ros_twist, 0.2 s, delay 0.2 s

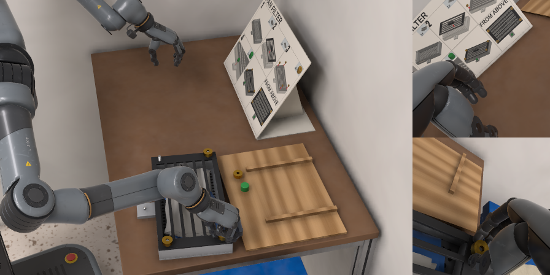R 455 -512 62, 0 1 -100, 86 -51 -1, 16, tips 17 29 123, 25 62 124, 6 61 125, -13 42 57. L 572 130 155, -1 2 -100, -95 33 2, 46, tips 17 -16 124, 26 -78 125, 6 -78 125, -15 -78 121. Base. Camera -20 -1447 1307, 32 68 -66, 90 -43 -1

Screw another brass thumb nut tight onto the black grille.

right_twist: {linear: {x: -0.001, y: -0.007, z: 0.005}, angular: {x: -0.03, y: 0.02, z: -1.94}}
right_gripper: {position: 0.001}
right_thumb: {thumb_x: -0.003, thumb_y: -0.005, thumb_z: 0.005}
right_index: {index_x: 0.000, index_y: -0.005, index_z: 0.001}
right_middle: {middle_x: 0.000, middle_y: -0.007, middle_z: -0.005}
right_ring: {ring_x: -0.001, ring_y: 0.009, ring_z: -0.002}
left_twist: {linear: {x: 0.000, y: 0.000, z: 0.000}, angular: {x: 0.00, y: 0.00, z: 0.00}}
left_gripper: {position: 0.046}
left_thumb: {thumb_x: 0.000, thumb_y: 0.000, thumb_z: 0.000}
left_index: {index_x: 0.000, index_y: 0.000, index_z: 0.000}
left_middle: {middle_x: 0.000, middle_y: 0.000, middle_z: 0.000}
left_ring: {ring_x: 0.000, ring_y: 0.000, ring_z: 0.000}
cmd_vel: {linear: {x: 0.000, y: 0.000}, angular: {z: 0.00}}
